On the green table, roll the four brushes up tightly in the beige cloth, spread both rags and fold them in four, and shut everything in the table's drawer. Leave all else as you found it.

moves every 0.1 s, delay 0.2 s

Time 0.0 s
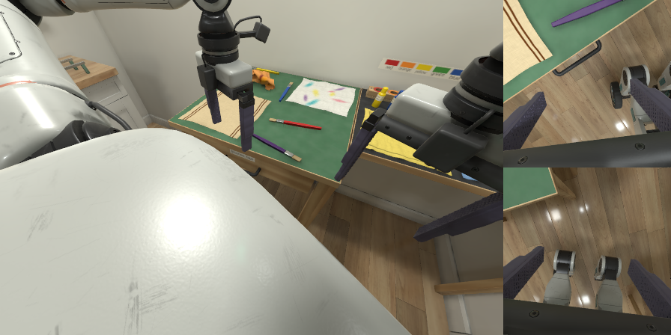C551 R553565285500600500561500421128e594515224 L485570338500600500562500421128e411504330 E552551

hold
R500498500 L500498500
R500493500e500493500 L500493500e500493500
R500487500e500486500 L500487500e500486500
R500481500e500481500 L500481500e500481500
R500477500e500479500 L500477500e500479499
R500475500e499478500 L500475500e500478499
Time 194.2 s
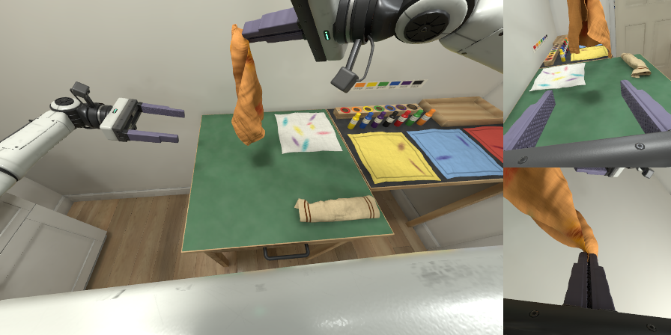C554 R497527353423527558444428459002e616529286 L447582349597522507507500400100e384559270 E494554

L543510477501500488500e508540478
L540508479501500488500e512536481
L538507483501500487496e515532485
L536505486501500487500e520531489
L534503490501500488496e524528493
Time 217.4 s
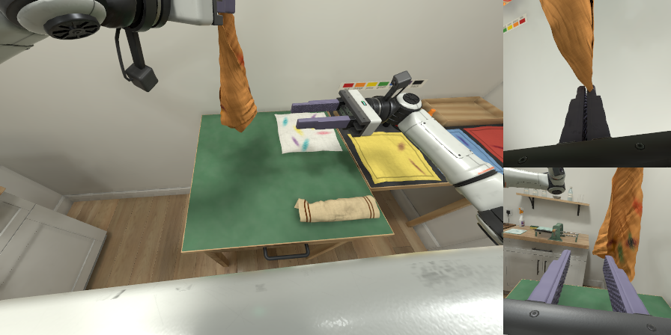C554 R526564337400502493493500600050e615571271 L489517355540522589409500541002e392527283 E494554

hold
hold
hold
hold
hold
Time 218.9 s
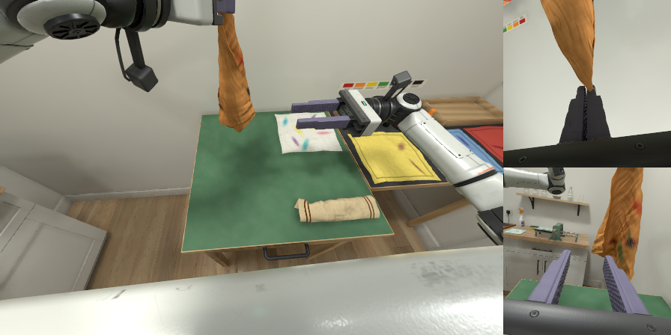C554 R526564337400502493493500600050e615571271 L489517355540522589409500541002e392527283 E494554

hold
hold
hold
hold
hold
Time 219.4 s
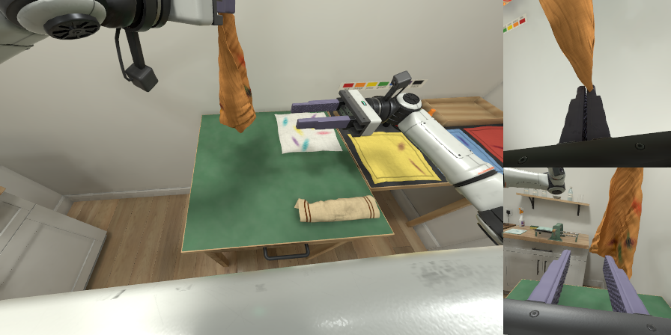C554 R526564337400502493493500600050e615571271 L489517355540522589409500541002e392527283 E494554

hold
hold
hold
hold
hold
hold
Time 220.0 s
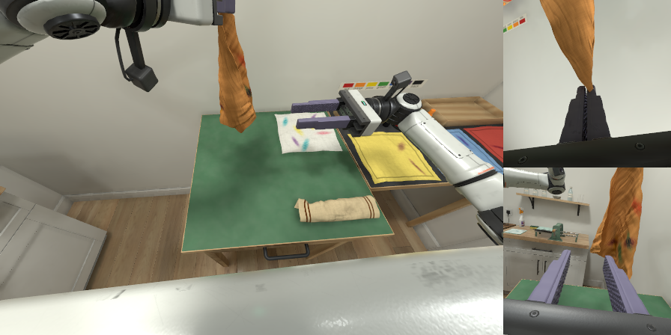C554 R526564337400502493493500600050e615571271 L489517355540522589409500541002e392527283 E494554

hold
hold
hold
R489501509500494500496
R478502518500489500500
R473502519500487500500
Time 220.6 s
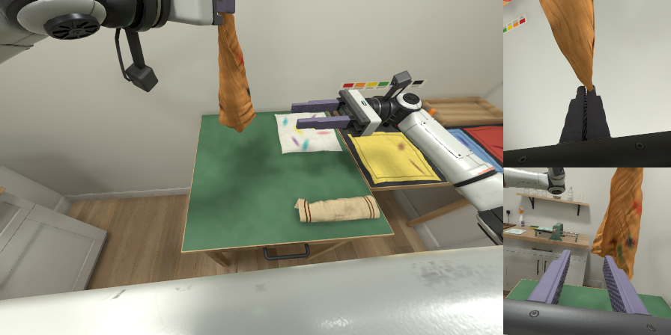C554 R525565338400502492492500600050e612572274 L489517355540522589409500541002e392527283 E494554

R475502514500487500500
R476502509500487499496
R476502505500489499500
R477501501500494499500
R478501498
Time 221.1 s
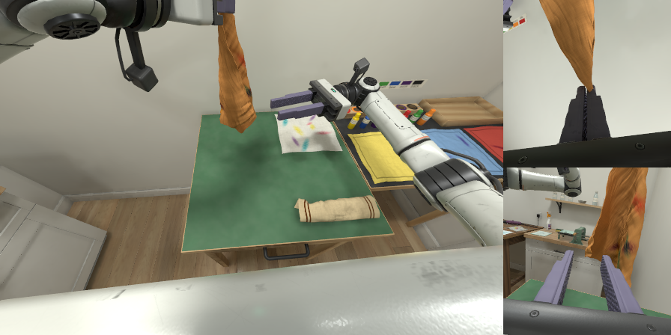C554 R511565345406502467467500594042e589568296 L489517355540522589409500541002e392527283 E494554

R479501496500500500500
R480501494
R480501490e502506496
R482500487
R490500492
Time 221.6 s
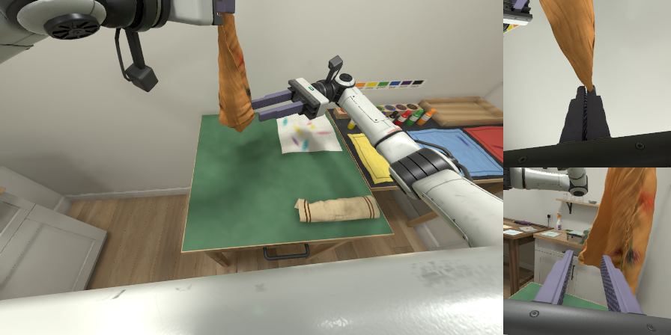C554 R500566344407502463463500593042e584569297 L489517355540522589409500541002e392527283 E494554

R497500498
hold
hold
hold
R500500500
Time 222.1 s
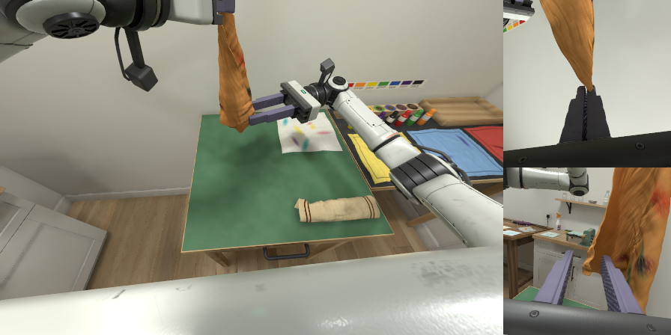C554 R495566340407502463463500593042e585571295 L489517355540522589409500541002e392527283 E494554

hold
hold
hold
R498500499500500500497
R497500499
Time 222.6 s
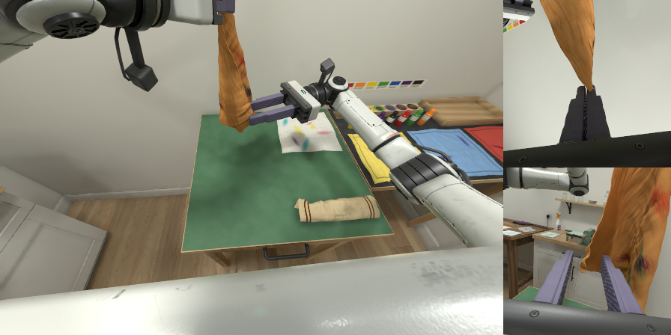C554 R495566340407502463463500593042e585571295 L489517355540522589409500541002e392527283 E494554

R497500499
hold
R500500500500500500497
hold
R500500500500500500497
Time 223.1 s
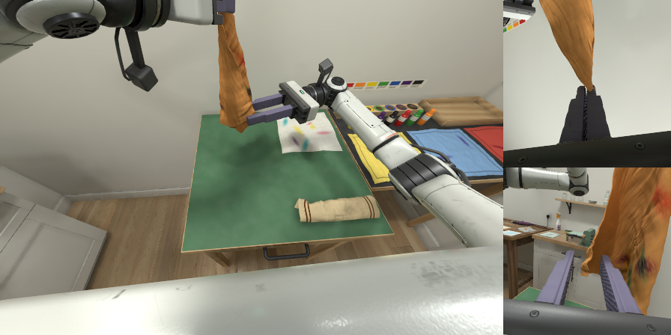C554 R494566340407502463463500593036e585571295 L489517355540522589409500541002e392527283 E494554

hold
R500500500500500500497
hold
R500500500500500500497
hold
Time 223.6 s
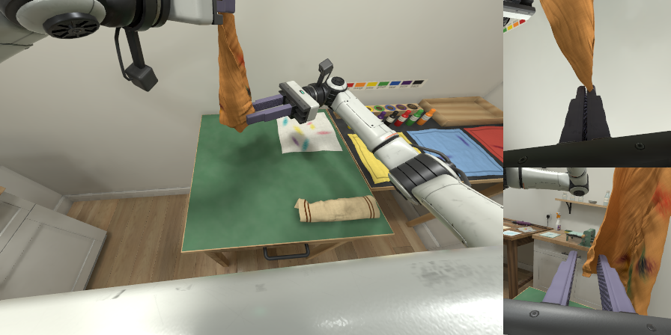C554 R494566340407502463463500593030e585571295 L489517355540522589409500541002e392527283 E494554

R500500500500500500497
hold
R500500500500500500497
hold
R500500500500500500497
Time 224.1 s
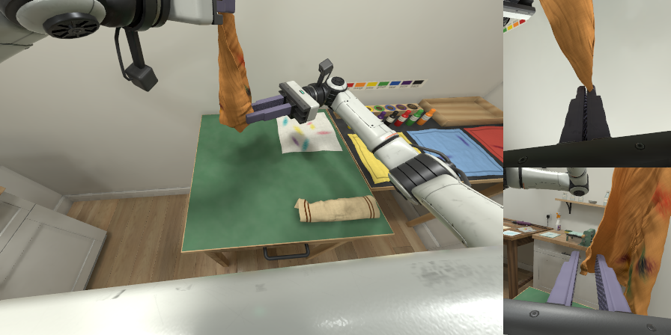C554 R494566340407502463463500593021e585571295 L489517355540522589409500541002e392527283 E494554

hold
R500500500500500500497
hold
R500500500500500500497
hold
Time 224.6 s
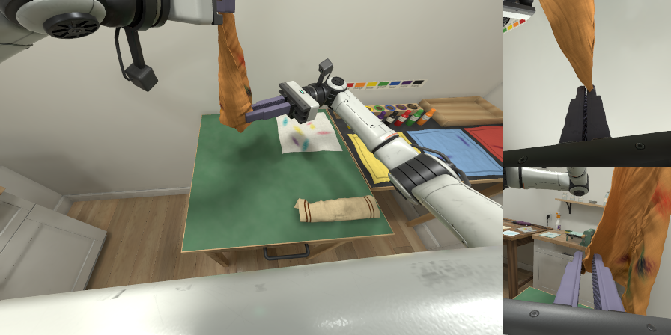C554 R494566340407502463463500593015e585571295 L489517355540522589409500541002e392527283 E494554

R500500500500500500497
hold
R500500500500500500497
hold
R500500500500500500497
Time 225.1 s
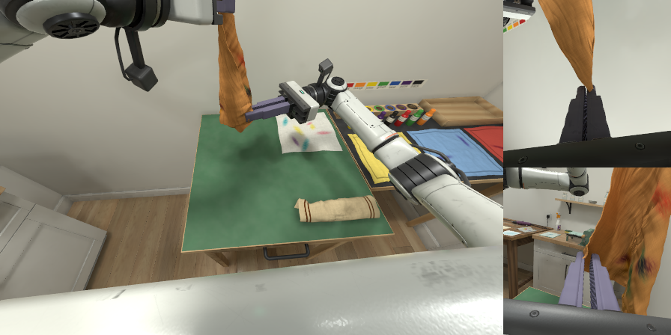C554 R494566340407502463463500593002e585571295 L489517355540522589409500541002e392527283 E494554

hold
hold
R500500500500500500507
hold
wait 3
R504498504502502496500 L495503501497496497500
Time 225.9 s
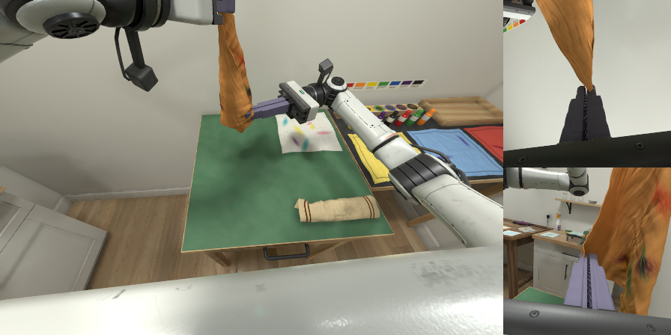C554 R494566340407502463463500593002e585571295 L489517355540522589409500541002e392527283 E494554

R507496508504503491500 L491506501494491493500
R508495509505504489500 L490507501493489492500
R508495508505504489500 L489507501492489492500
R508495508505504490500 L489507501492489492500
R507495509504503490500 L490507501492489492500
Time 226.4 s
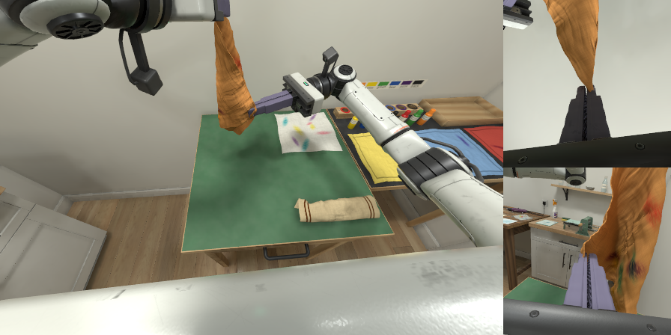C554 R497564343407516468468499595002e590565296 L485519355531526591405512529002e395527285 E494554

R507495508504503490500 L490507502493489492500
R507495508505504489500 L490507502493489492500
R506495508505504489500 L491508502492489492500
R506496508504504490500 L491508502492489492500
R506496508504504490500e506482503 L491508502493490492500
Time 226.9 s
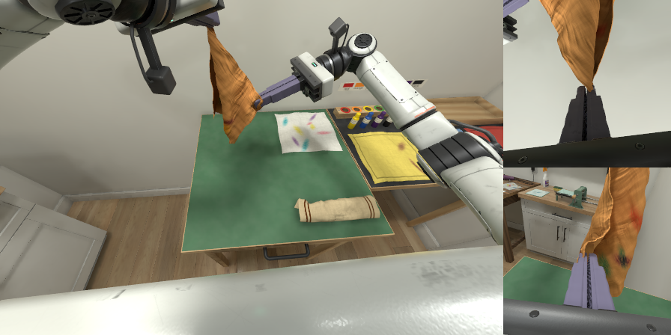C554 R501561348410537477474497597002e594557299 L480523356517536592405530506002e399527288 E494554

R506495508505503490500 L491507502493490492500
R506495508505503490500 L492507502493489492500
R505496508504504489500 L493508502492489493500
R505496507504504489500 L493508502492489493500
R504495507505504490500 L493508502493490492500
